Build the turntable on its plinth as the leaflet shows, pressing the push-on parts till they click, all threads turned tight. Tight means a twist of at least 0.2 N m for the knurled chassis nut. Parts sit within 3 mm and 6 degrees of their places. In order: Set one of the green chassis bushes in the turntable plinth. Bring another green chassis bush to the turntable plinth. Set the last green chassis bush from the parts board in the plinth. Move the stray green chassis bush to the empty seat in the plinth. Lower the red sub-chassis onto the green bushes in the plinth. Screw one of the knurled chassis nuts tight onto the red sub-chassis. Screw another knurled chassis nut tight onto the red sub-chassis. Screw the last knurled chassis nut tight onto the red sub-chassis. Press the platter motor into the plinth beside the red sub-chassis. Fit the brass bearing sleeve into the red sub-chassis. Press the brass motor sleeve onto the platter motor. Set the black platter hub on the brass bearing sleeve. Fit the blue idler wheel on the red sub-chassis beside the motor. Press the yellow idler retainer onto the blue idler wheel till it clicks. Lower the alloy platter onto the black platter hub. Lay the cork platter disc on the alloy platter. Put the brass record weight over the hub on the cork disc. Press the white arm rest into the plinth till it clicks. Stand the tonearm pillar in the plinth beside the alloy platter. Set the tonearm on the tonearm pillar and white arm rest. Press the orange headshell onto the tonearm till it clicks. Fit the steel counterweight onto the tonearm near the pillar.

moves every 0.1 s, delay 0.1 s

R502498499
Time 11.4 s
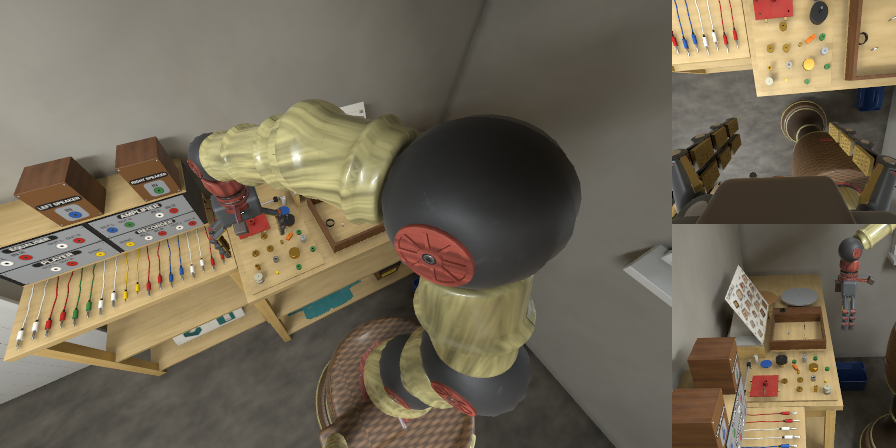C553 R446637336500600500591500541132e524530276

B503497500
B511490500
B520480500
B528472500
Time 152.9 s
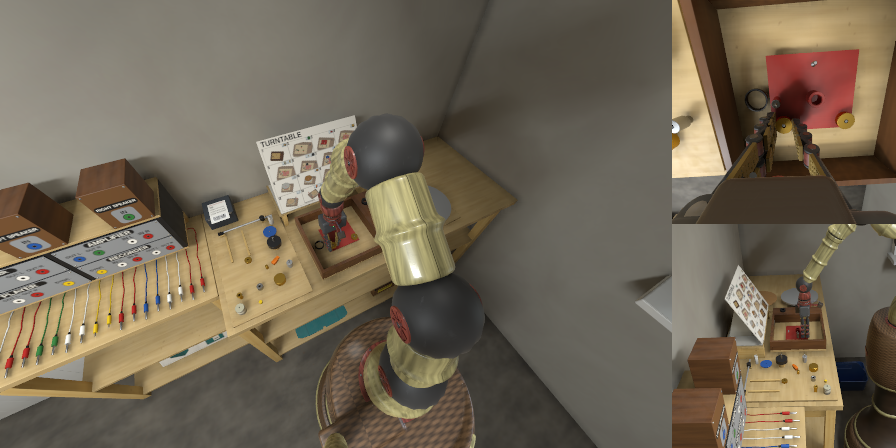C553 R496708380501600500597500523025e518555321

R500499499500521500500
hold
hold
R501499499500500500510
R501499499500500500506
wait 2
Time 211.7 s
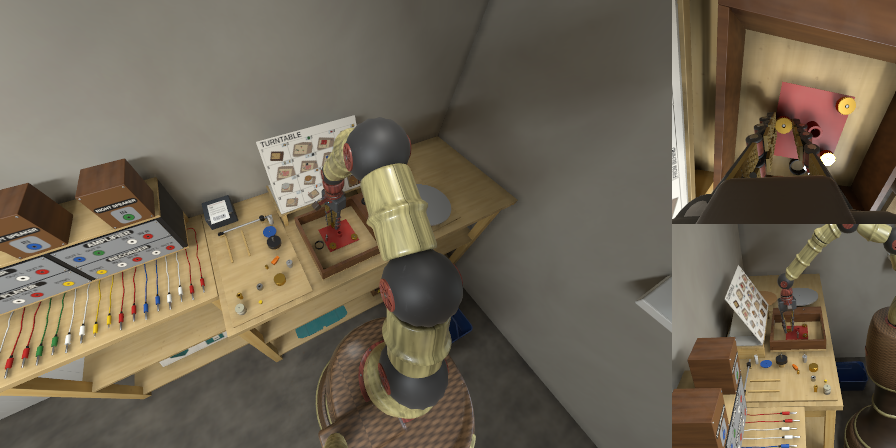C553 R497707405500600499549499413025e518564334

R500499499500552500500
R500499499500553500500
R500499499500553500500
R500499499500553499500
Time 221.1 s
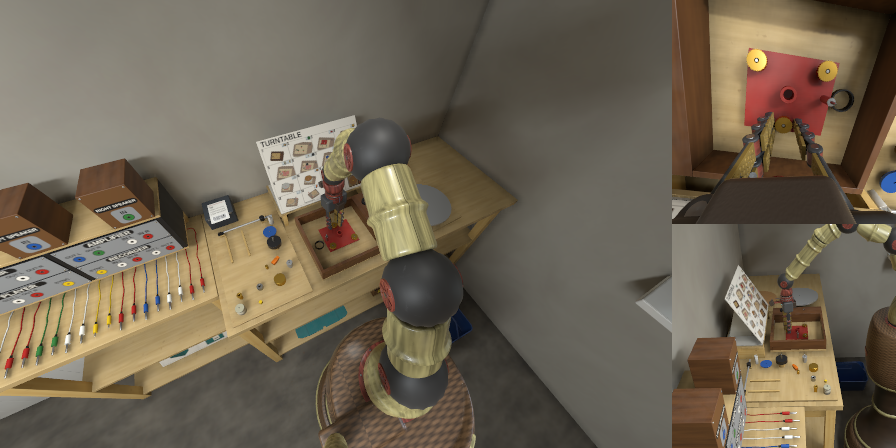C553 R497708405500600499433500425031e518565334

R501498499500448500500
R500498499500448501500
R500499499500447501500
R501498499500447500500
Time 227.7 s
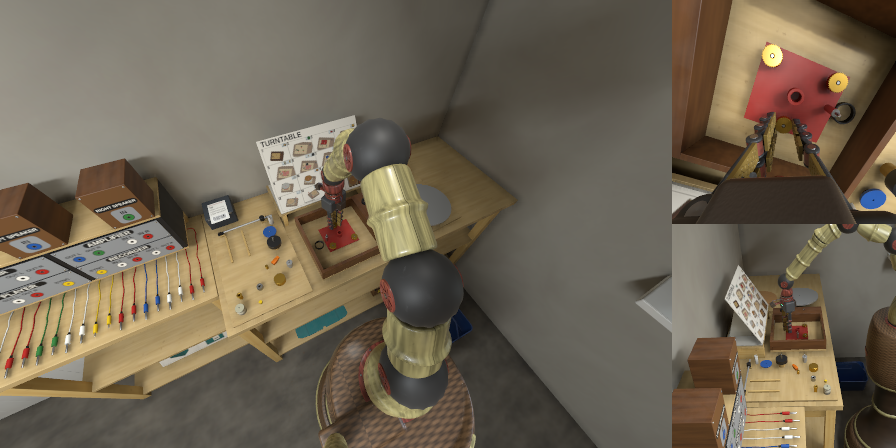C553 R497708405501600499435500424025e518565334

R500498499500518500500
R500499499500533500500
R500499499500526500500
R501499499500512500500
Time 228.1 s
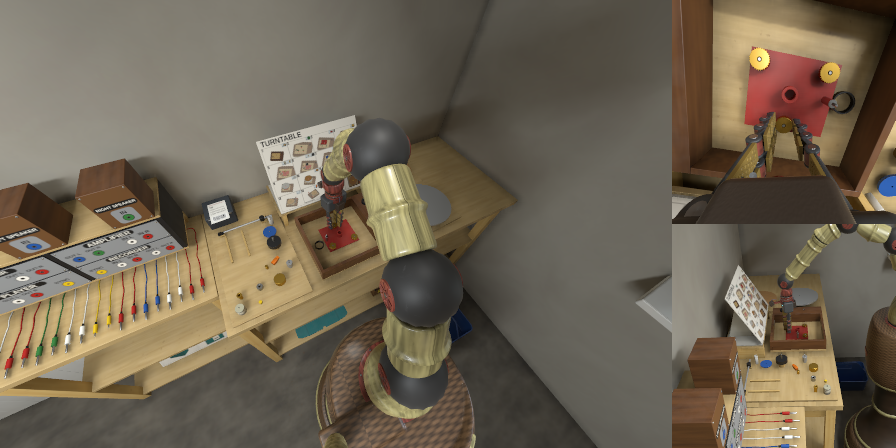C554 R497708405500600499416500445025e518565334

Re499500506
hold
R501499498500502500500
hold
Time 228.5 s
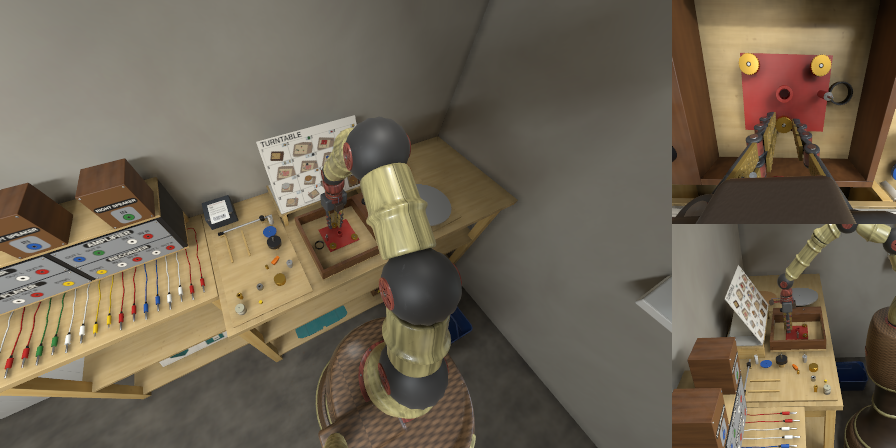C554 R497708405500600499414500450025e518564334

hold
R501499499500501500521
hold
hold
hold
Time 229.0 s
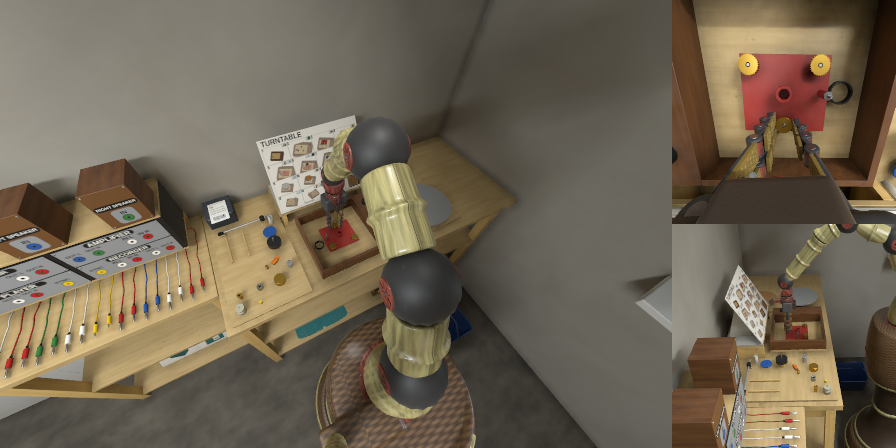C554 R497708405500600500413500450027e518564334

R500498499
hold
hold
hold
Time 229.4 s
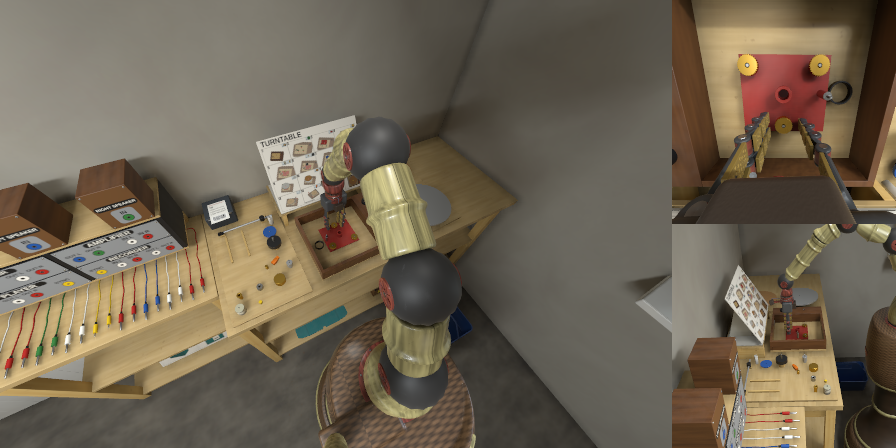C553 R497708405500600499413500451046e518564334

R501497499
R499488497500499500500
R496478494500498500500
R487474485500493500500
R478477476500486500500
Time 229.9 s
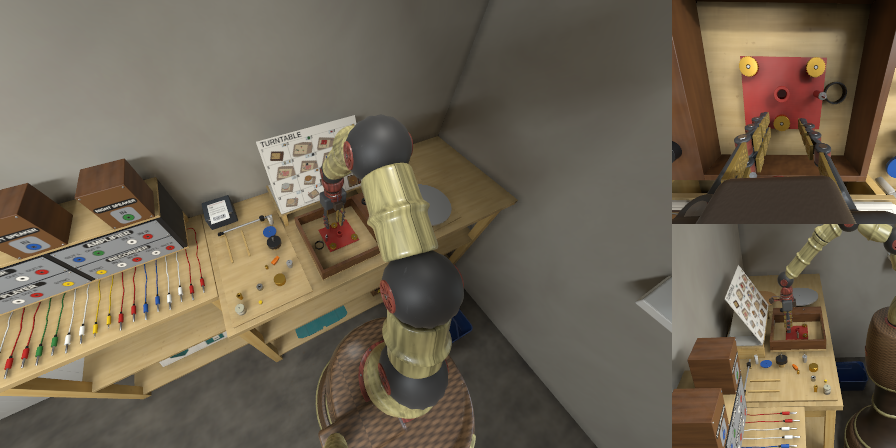C554 R496702403500600499414500449046e518560329

R472484469500477500500
R469490465500471501500
R467495463499469501500
R466497462499470500500
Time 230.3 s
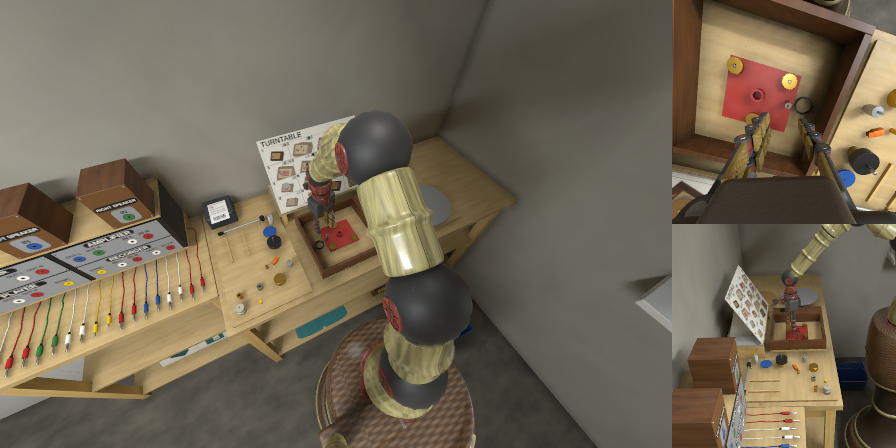C553 R483696390500600500438500421046e513554320

R465499461499471500500
R465498460499472501500
R465498460499472501500
R466498461499471501500
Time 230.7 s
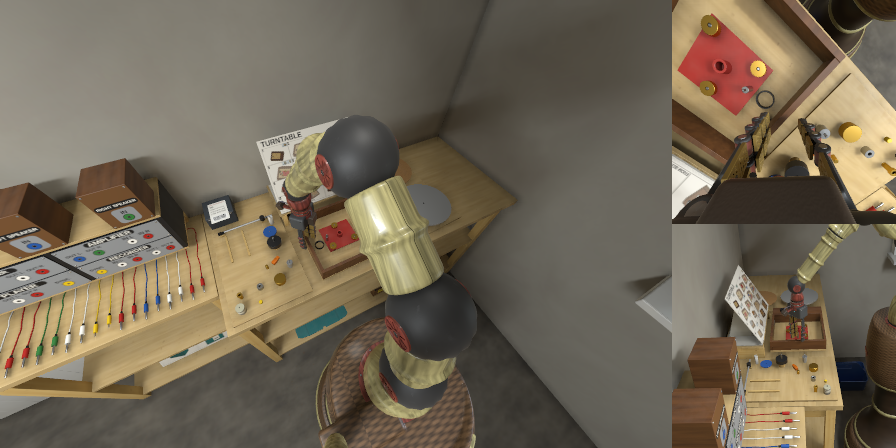C553 R468696373501600500478500403046e507551311

R466498462499471501500
R466498462499472501500
R465498461499472501500
R465499461499471501500
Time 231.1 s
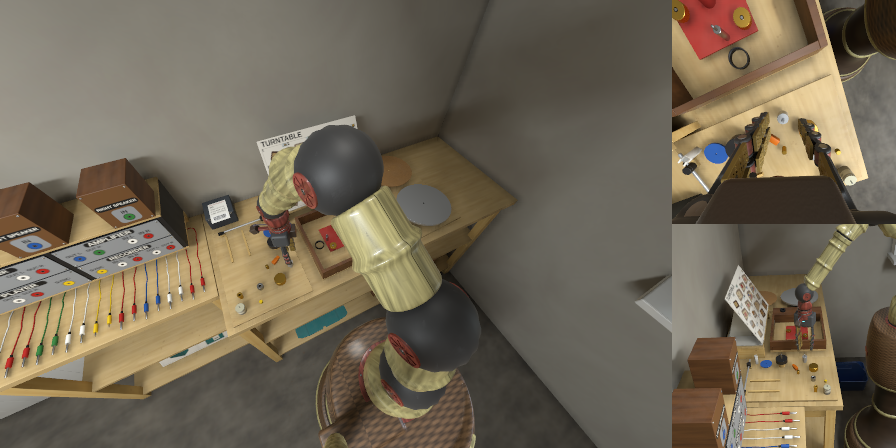C553 R452696356501600500521500402046e500550303

R466499461499471501500
R466498461499472501500
R465498461499472501500
R465498462499471501500
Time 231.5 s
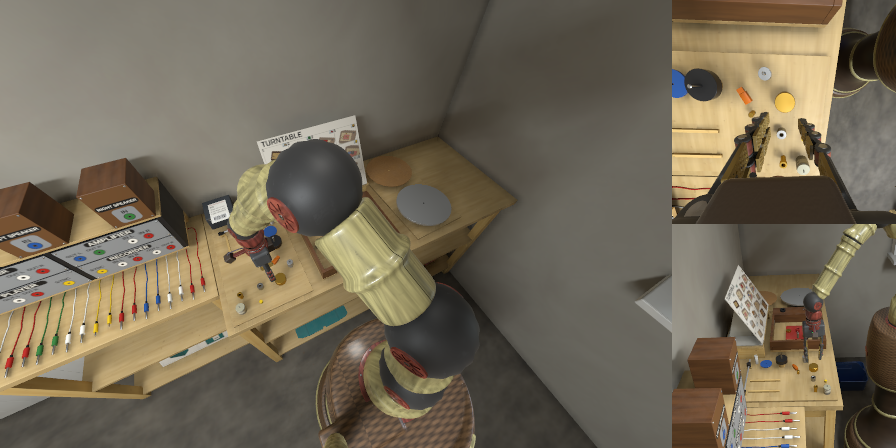C553 R437696339501600500560500420046e493550296

R467500463499469501500
R469501465499469501500
R473504470499475501500
R477506475499482501500
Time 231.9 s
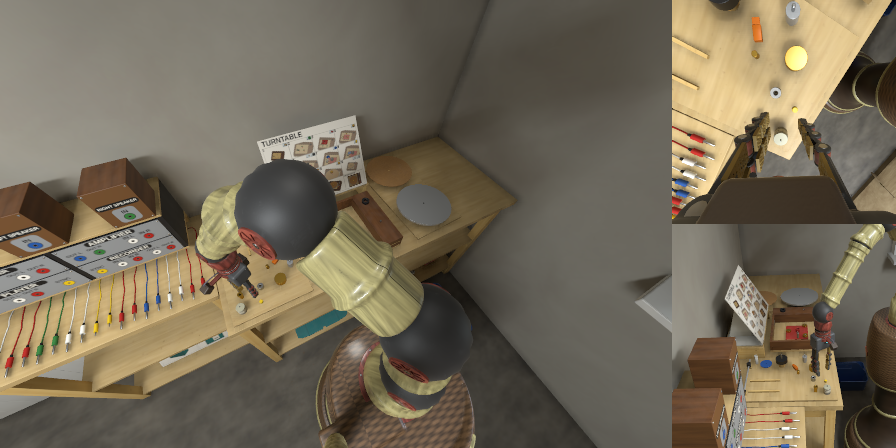C553 R423697323501600501589499455046e486552290

R485509483499490501500
R492509491
R498507496
R501504499
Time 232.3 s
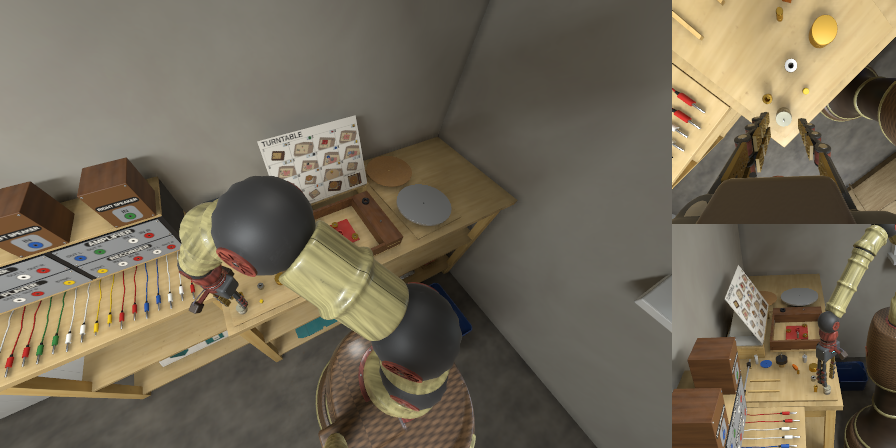C553 R417701317501600500594499467046e482555289

R502502500
R502501500
hold
hold
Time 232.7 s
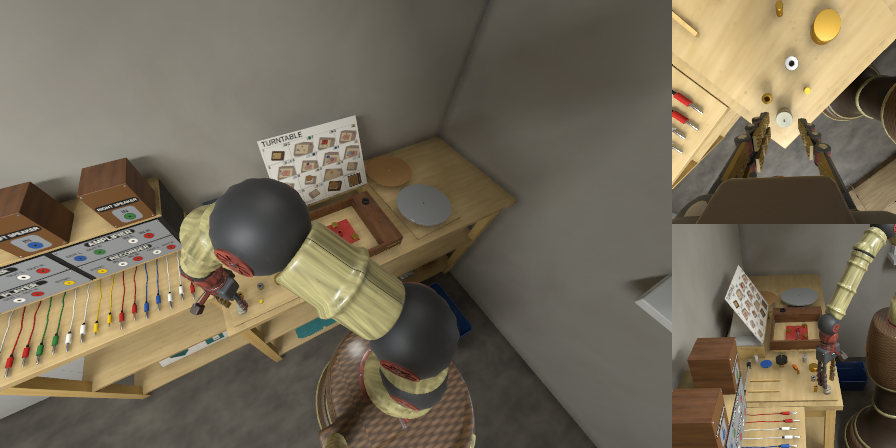C553 R417703317500600500594500466046e482555289

R501498499
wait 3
R502498500
hold
R502498500
hold
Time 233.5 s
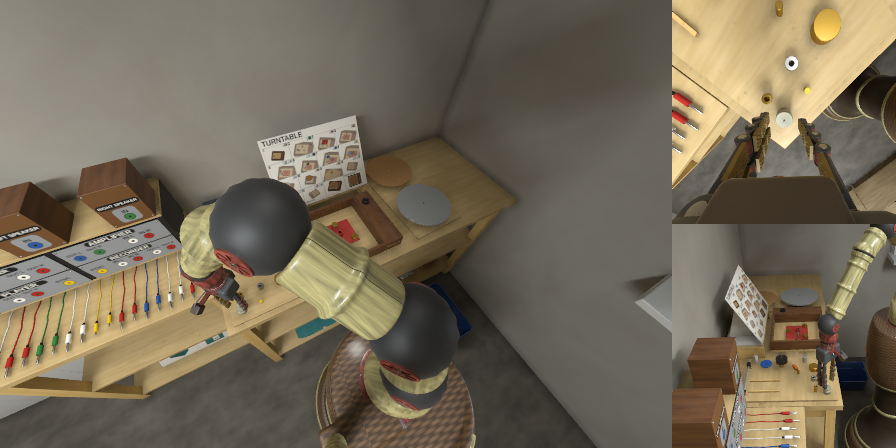C553 R417702317500600500594500466046e482555289

hold
R501506499
R501513498
R502517498
R501515499501500500500
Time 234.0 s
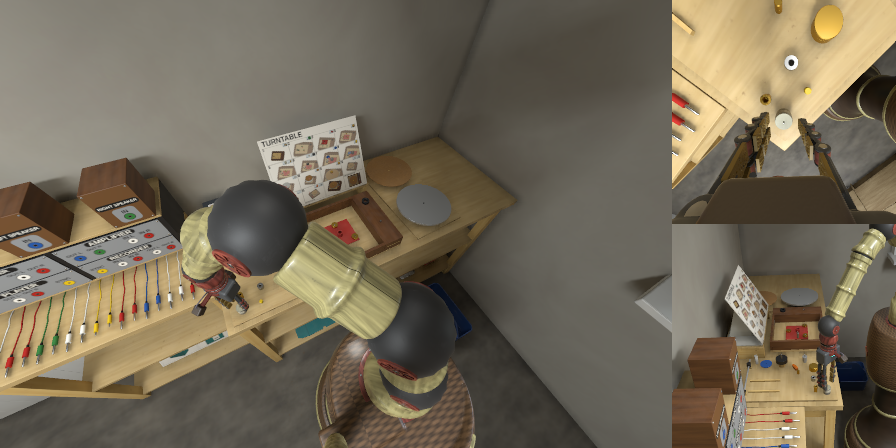C553 R417707317500600500594500466046e479558290

R502511500
R502506499
hold
R501499500
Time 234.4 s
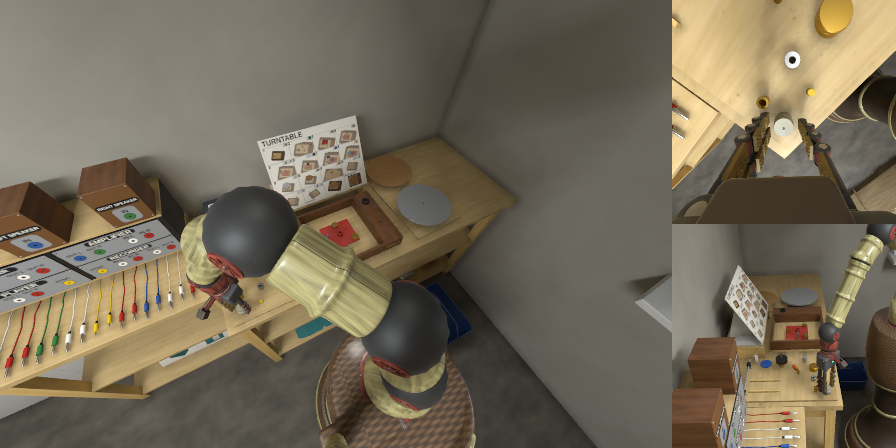C553 R417712317501600500594500466046e477560291

R501499500
hold
hold
hold
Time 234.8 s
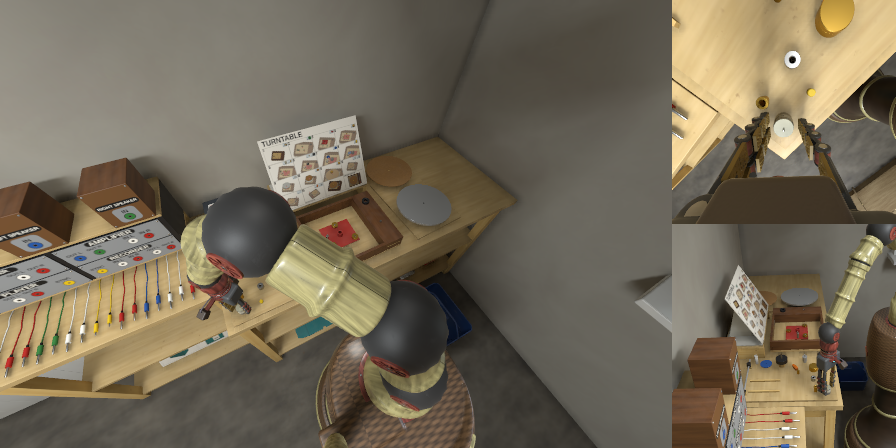C553 R417712317501600500594500466046e477560291

R501498500500500500476
hold
hold
R502498499
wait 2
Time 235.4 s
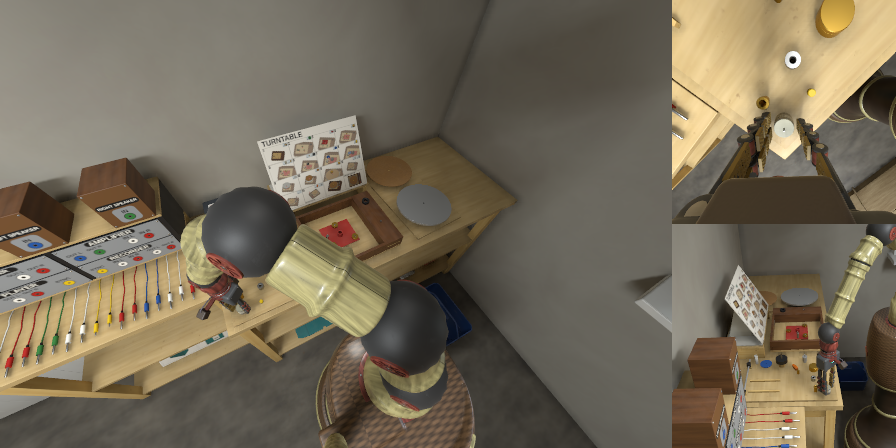C553 R417712317501600500594499466033e477560291

hold
hold
hold
hold
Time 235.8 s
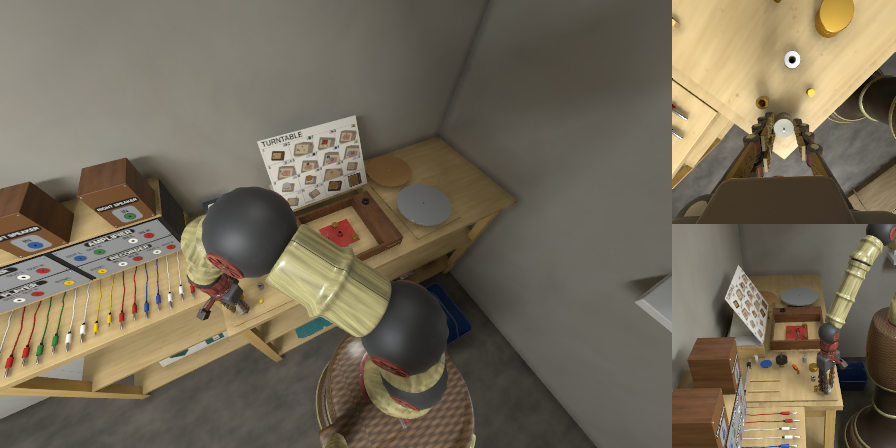C553 R417712317501600500594499466030e477560291

hold
hold
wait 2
R502488500
R505478504500501501500
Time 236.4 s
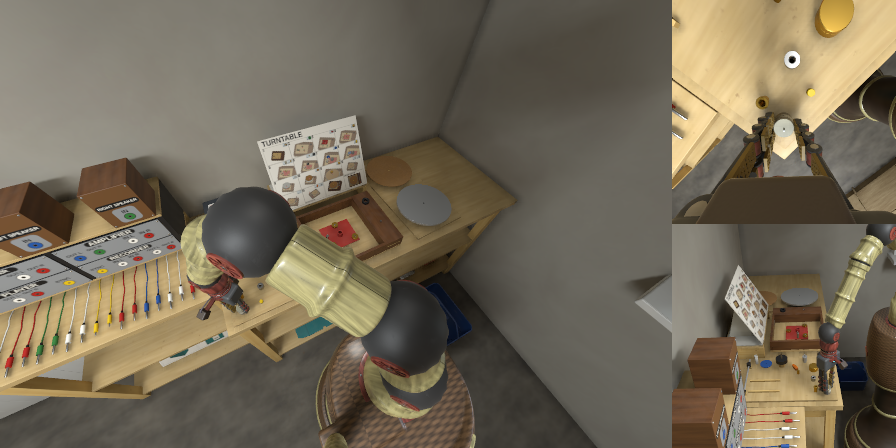C553 R418712317501600500594499466030e478559291

R516475516500503501500
R530480527500506500500
R536484535500508499500
R538487536500509499500
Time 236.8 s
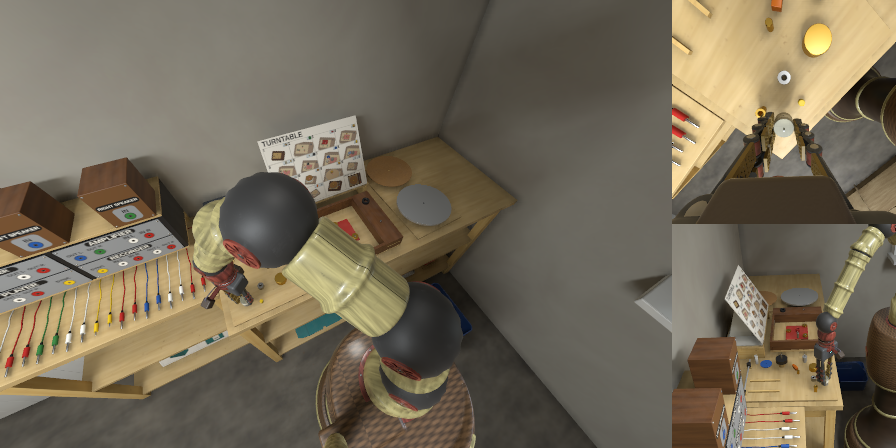C553 R426703326499600500592501460030e488553294

R537489536500509499500
R537490535501508499500
R537490536501508500500
R538490536501508500500
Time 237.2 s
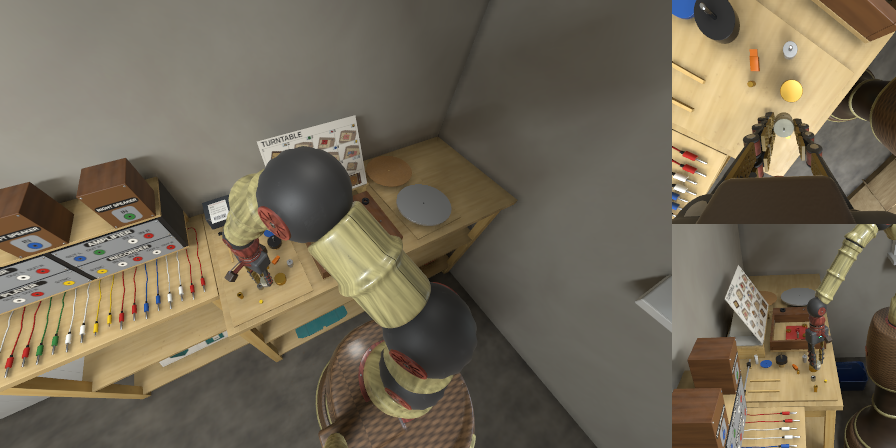C553 R441699341500600500586500449030e497550299

R538490537501509499500
R537490537501509499500
R537490537500508499500
R538490537501508499500
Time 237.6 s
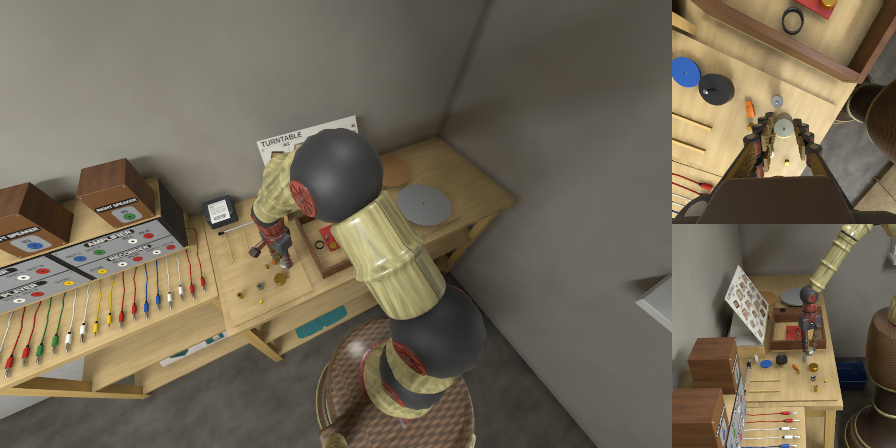C553 R457695357500600500579500438030e505549305

R538490537501508499500
R538491536501509499500
R537494536501510500500
R536499535501509500500
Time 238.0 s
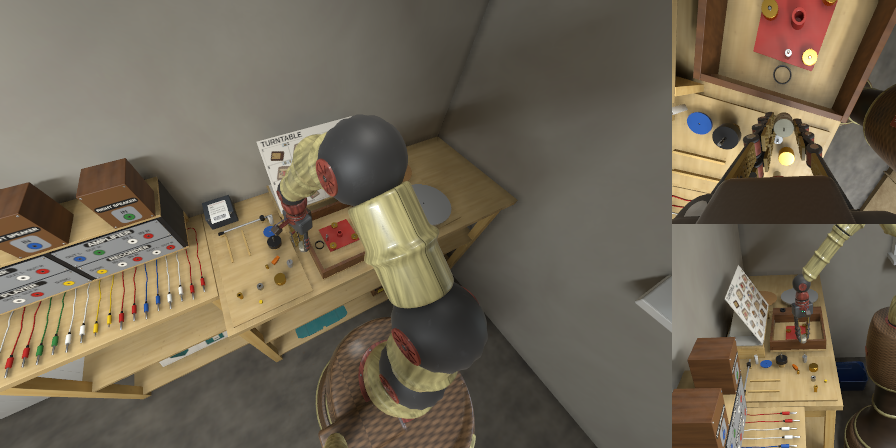C553 R472692374500600500570500428030e512549311

R528511527500506499500
R518522517
R509524508
R503517502
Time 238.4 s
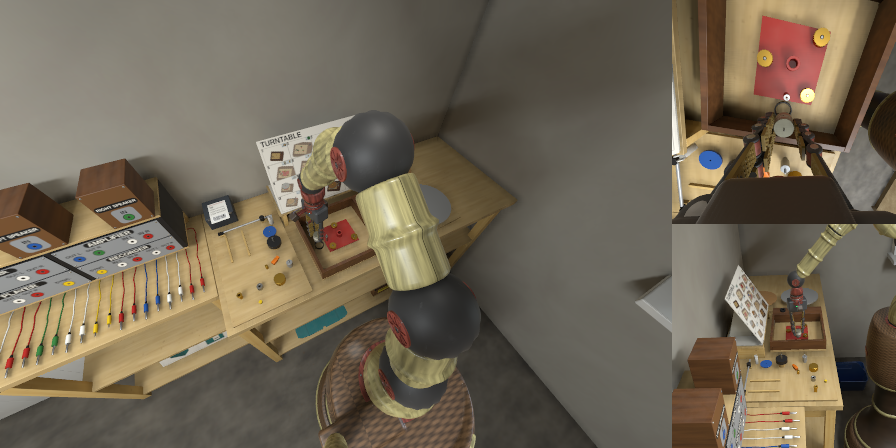C553 R482698384500600499564499423030e513554319

R501509498
R500504498
R501502499
R501501500
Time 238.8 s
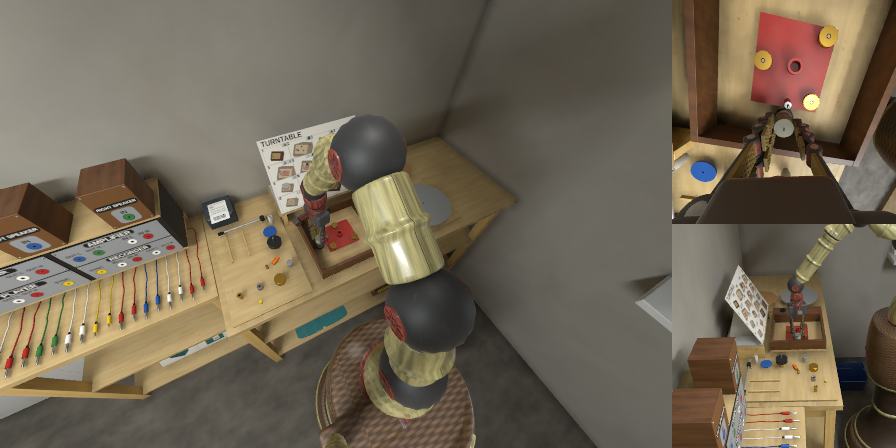C553 R483703384500600500564500424030e512556321

hold
hold
hold
hold
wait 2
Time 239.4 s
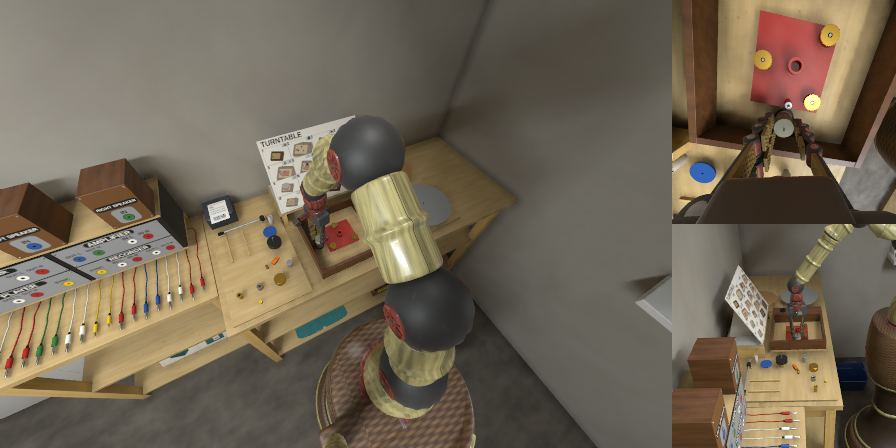C553 R483703384500600500564500423030e512556321

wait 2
R501503499
R501507498
R501508499
R501505500
R501504500
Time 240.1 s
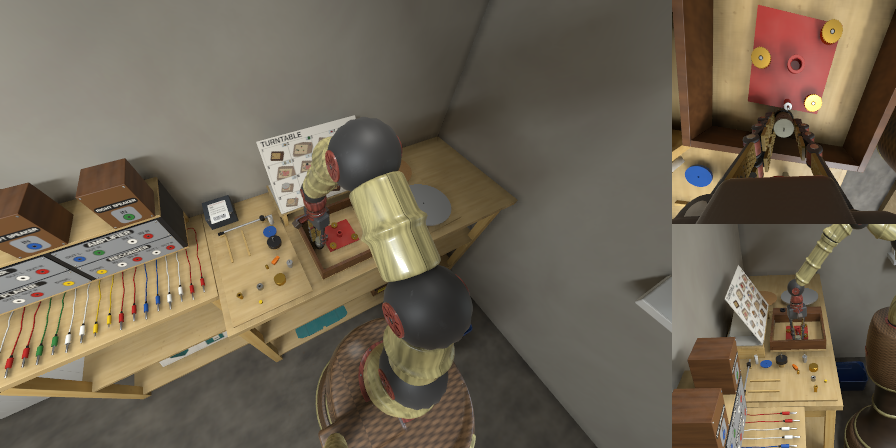C553 R483707384501600500564499424030e512558323

R501503499
hold
hold
hold
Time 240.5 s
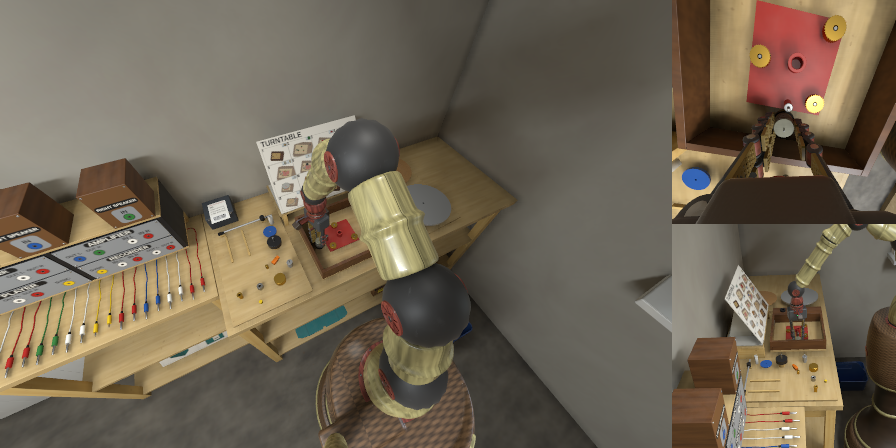C553 R482708384500600500564500424030e511559323

hold
R502500499
R502503500
R501506500
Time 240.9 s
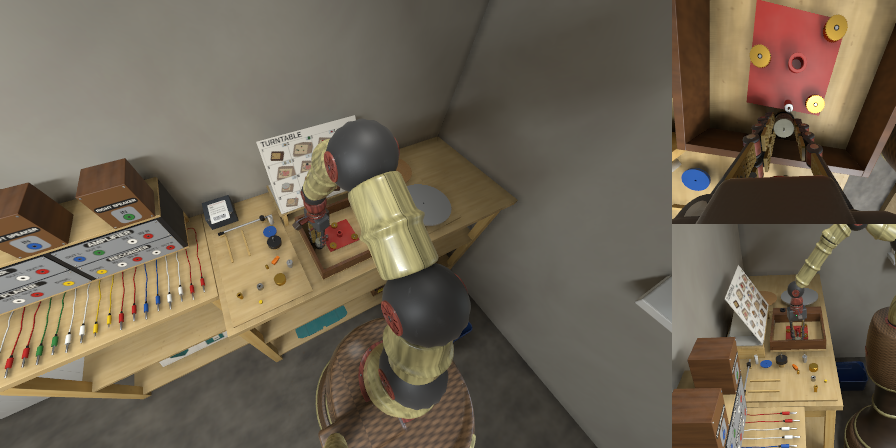C553 R482709384500600500564500423030e511559324

R501508500
R502512500
R502515500
R502514500
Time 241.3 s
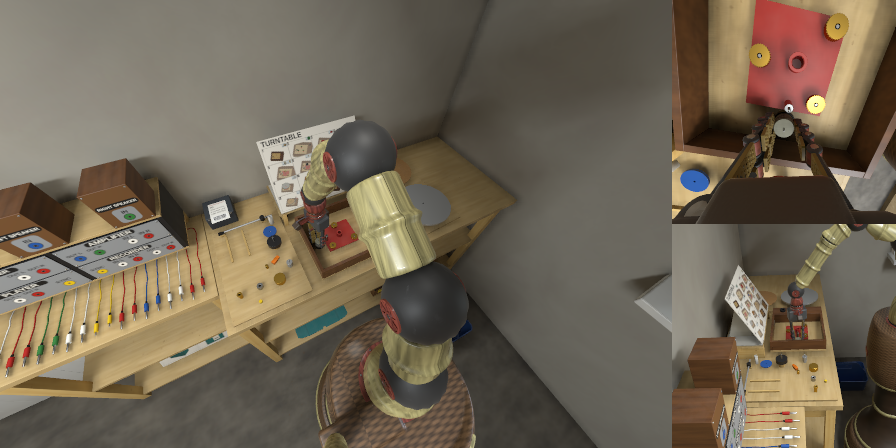C553 R482710385500600500564500424030e510560326

hold
hold
hold
hold
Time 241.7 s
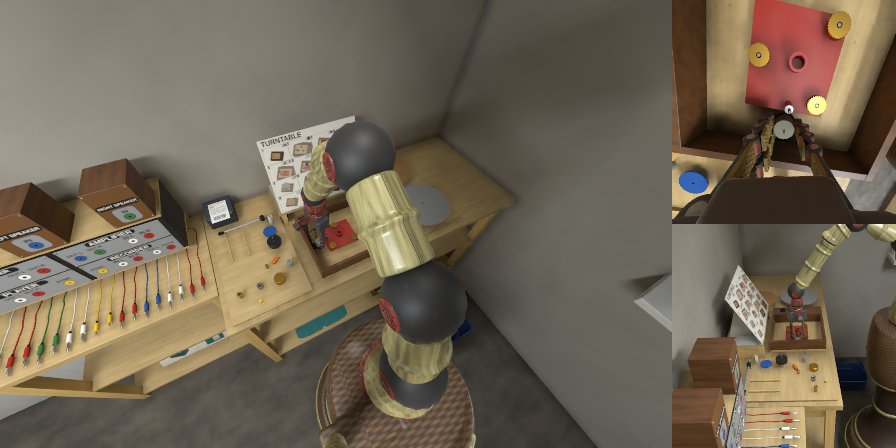C553 R482710386500600500564500423030e510561327

R501505499
R501500499
R501498499
R501496499
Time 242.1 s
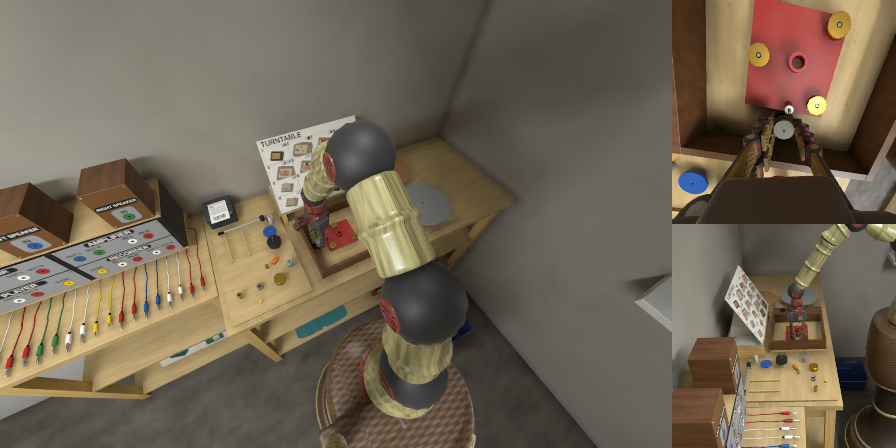C553 R482710384500600500564500423030e510560325

hold
R501495500
hold
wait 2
R501497500
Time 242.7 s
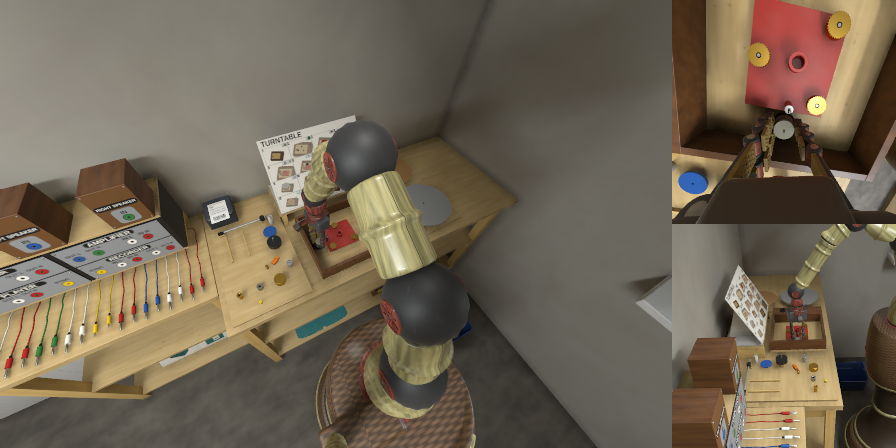C553 R483710384500600500564500423030e511560324

hold
R501498500
hold
hold
R501498499500500500511
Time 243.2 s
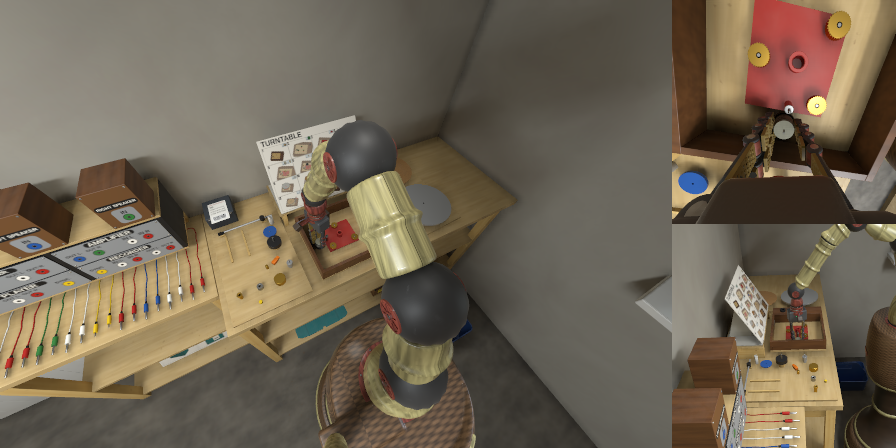C553 R482710384500600500564500423030e511560324

hold
hold
hold
hold
hold
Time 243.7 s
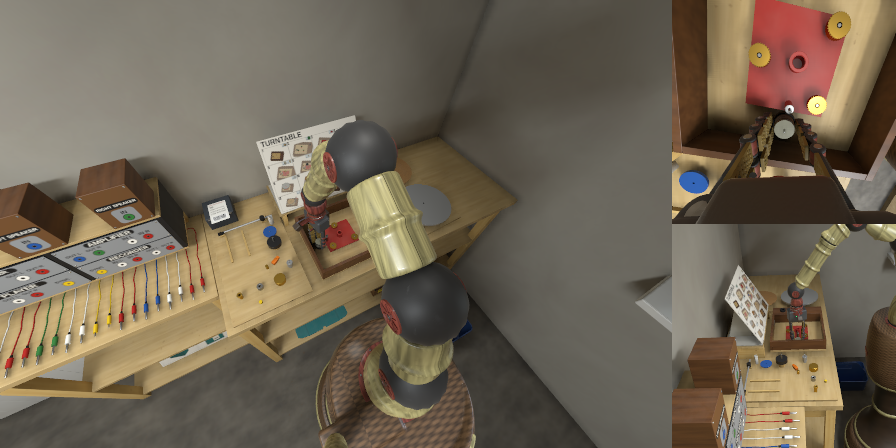C553 R482710384500600500564500423041e511560324

R502494499
R502484499
R501477500
R501476499
